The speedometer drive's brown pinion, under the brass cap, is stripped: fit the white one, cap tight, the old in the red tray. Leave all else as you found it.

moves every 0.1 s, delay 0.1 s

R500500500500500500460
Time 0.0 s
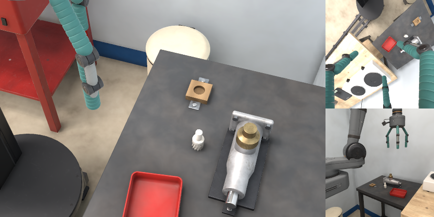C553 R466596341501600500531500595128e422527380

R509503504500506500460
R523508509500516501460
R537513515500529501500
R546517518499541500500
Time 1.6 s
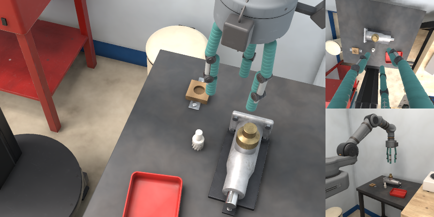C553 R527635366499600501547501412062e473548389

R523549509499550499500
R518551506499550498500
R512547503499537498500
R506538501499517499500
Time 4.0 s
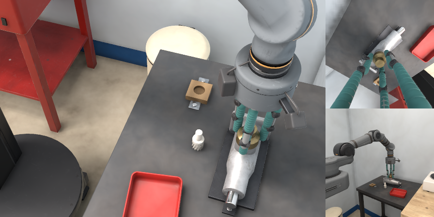C553 R536674369500600500461500408042e489574391

R500500500500498500500
R500500500500492500500
R500500500500483500500
R500500500500473500500
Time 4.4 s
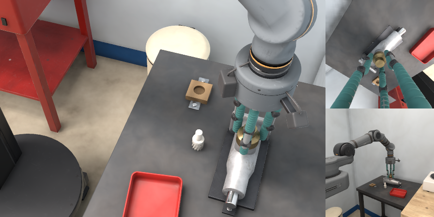C553 R536674369500600500467500405042e489574391

R500500500500464500500
R500500500500455500500
R500500500500448500500
R500500500500445500500
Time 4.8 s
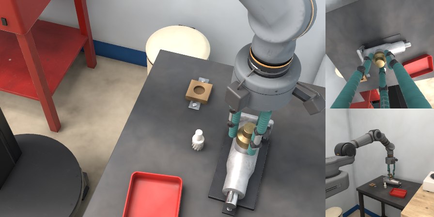C553 R536674369500600500524500403041e489573390

R500500500500444500500
R500500500501444500500
R500500500501445500500
R500500500501445500500
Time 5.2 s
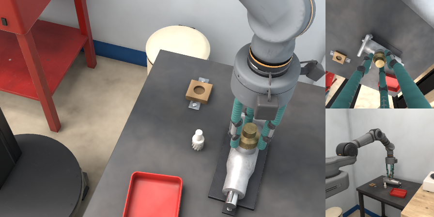C553 R536674369500600500588500452041e488571388

R500500500501444500500
R500500500501444501500
R500500500500444501500
R500500500500444500500
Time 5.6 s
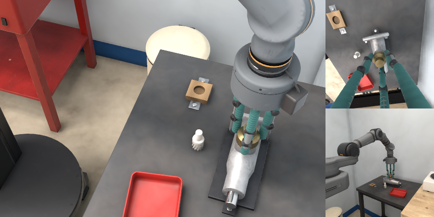C553 R536674369500600500595500532041e488571387

R500500500501445501500
R500500500501445501500
R500500500500444501500
R500499500500444501500
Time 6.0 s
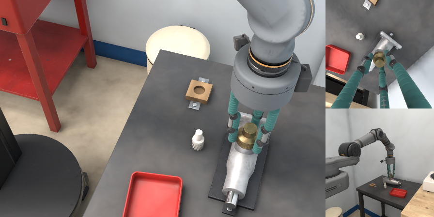C553 R536674369500600500541500591041e487571385

R500499500500444501500
R500499500500444501500
R500499500500444501500
R500498500500444501500
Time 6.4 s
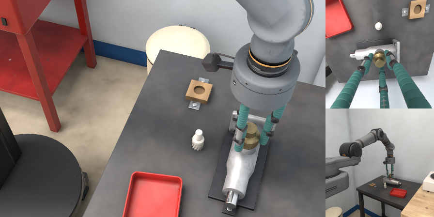C553 R536674369501600500461500592041e487571384

R500498500500445501500
R500498500500445501500
R500498500500444501500
R500497500500444501500
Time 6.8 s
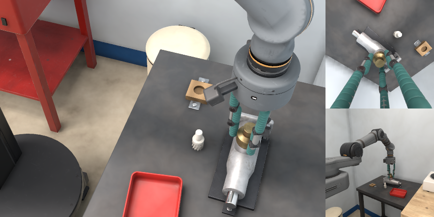C553 R536674370501600500406501534041e486572383

R500497500500444501500
R500497500500444500500
R500497500500448500500
R500497500500467500500
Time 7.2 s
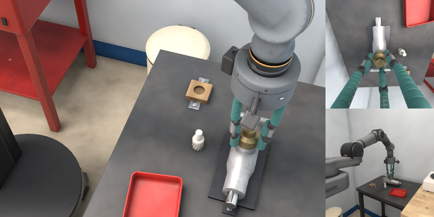C553 R536674370500600500411500454041e485573383

hold
R500497500500498500500
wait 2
R500500500
hold
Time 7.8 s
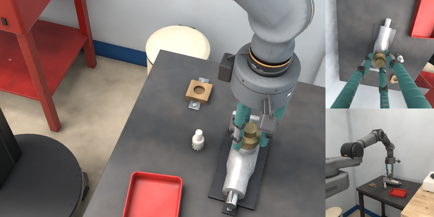C553 R536674370500600500422500437041e485573382

hold
hold
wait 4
R500500500500500500510
hold
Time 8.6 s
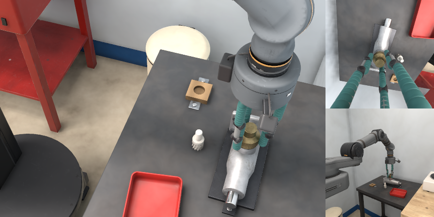C553 R536674370500600500422500437041e485573382

hold
hold
hold
R500500500500514500500
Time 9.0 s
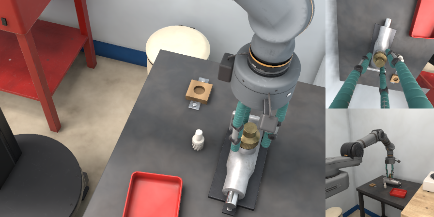C553 R536674370500600500422500437052e485573382

R500499500500536500500
R500499500500550500500
R499499500500554500500
R499500501500555500500
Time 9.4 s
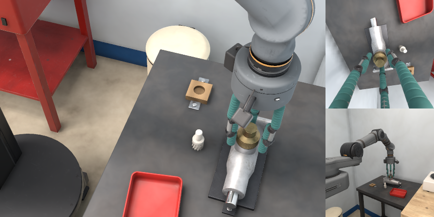C553 R536673369500600500401500486052e486573383

R500501500500555500500
R501501500500554500500
R500500500500554500500
R500500500500554500500
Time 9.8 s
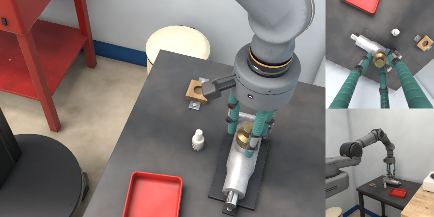C553 R536674369500600500422500562052e486572383

R500500500499555500500
R500500500499555500500
R500500500500554500500
R500500500500554500500
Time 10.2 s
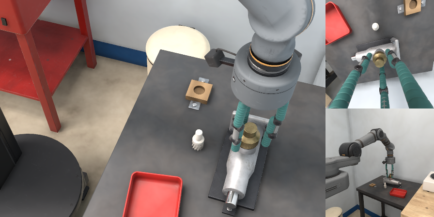C553 R536674369500600500491500600052e487571385

R500500500500555500500
R500500500500555500500
R500500500500554500500
R500500501499554500500
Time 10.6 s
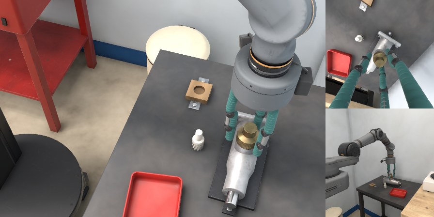C553 R536674369500600500566500575052e488571386

R500500500499554500500
R500500500499554500500
R500500500500555500500
R500500500500555500500
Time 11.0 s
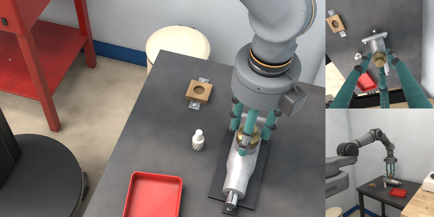C553 R536674370500600500600500504052e488571387

R500500500499554500500
R500500500499540500500
R500500500499519500500
R500500500
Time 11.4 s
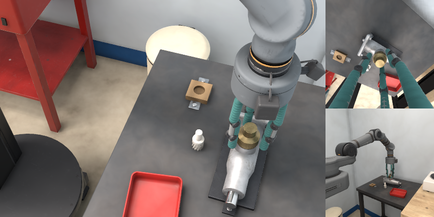C553 R536674369500600500581500442052e489572389

hold
R500500500500499500460
R500500500500499500460
R500500500500500500460
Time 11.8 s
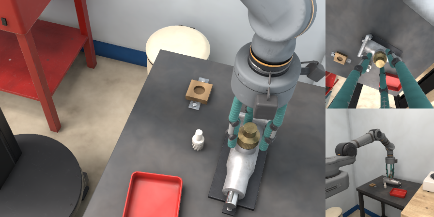C553 R536674370500600500581500441049e489572389

R500500500500500500460
R500500500500500500490
R500500500500500500490
R500500500500500500490
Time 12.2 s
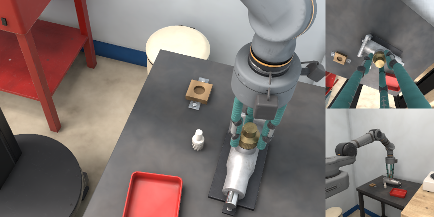C553 R536674369500600500581500441041e489572389

R500500500500486500500
R500500500501464500500
R500500500501450500500
R500500500501446500500
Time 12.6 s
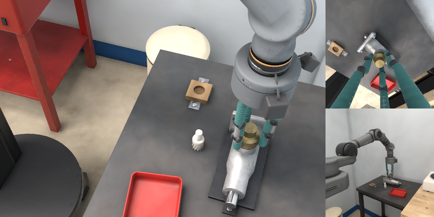C553 R536674369500600500596500472041e488571389

R500500500501445500500
R500500500501445500500
R500500500501446501500
R500500500501446501500
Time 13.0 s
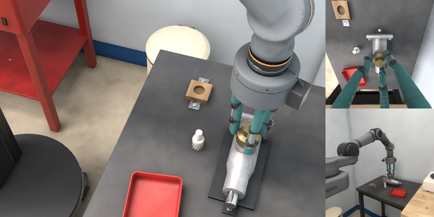C553 R536674369501600499587500550041e488571387

R500500500501446501500
R500500500501445501500
R500500500500445501500
R500500500500446501500
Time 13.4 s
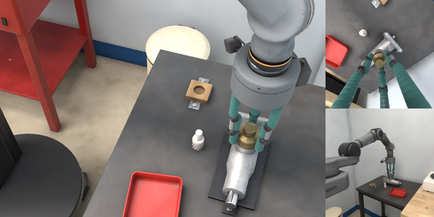C553 R536673369501600500524500597041e487571386

R500499500500446501500
R500499500500445501500
R500499500500445501500
R500499500500445501500
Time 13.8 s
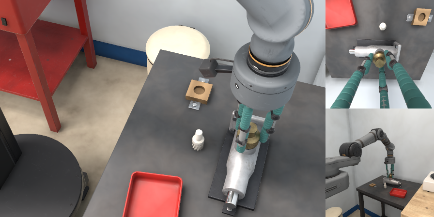C553 R536673369501600500446500584041e487571384

R500498500500445501500
R500498500500446501500
R500498500500446501500
R500498500500445501500
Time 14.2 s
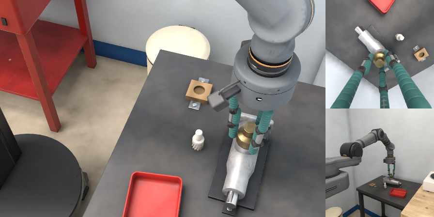C553 R536673369500600500402500520041e486572383

R500498500500445500500
R500498500500446500500
R500498500500460500500
R500498500500481500500
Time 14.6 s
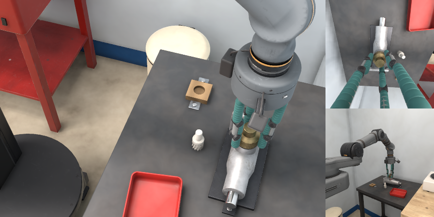C553 R536673370500600500417500445041e486573383

hold
hold
R500500500
hold
hold
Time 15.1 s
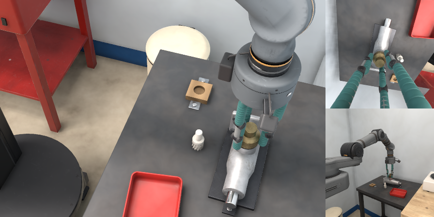C553 R536673370500600500422500438041e485573383

hold
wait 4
R500500500500500500510
hold
hold
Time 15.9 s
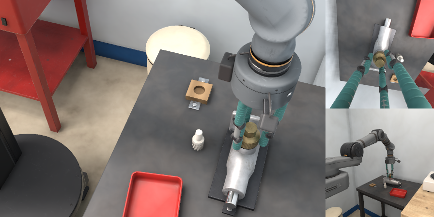C553 R536673369500600500422500438046e486573383

hold
R500500500500501500500
R500500500500516500500
R500499500500537500500
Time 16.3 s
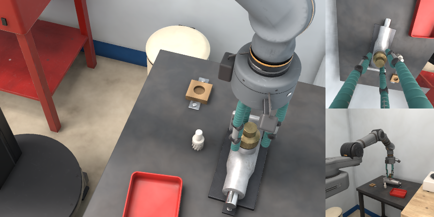C553 R536673369500600500420500440051e486573383

R500499500500550500500
R500500500499554500500
R500500500499555500500
R500500500500555500500
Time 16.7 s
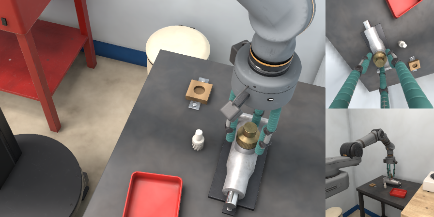C553 R536673370500600500400500508051e486572383

R500500500500555500500
R499500500500554500500
R500500500500554500500
R500500500500555500500
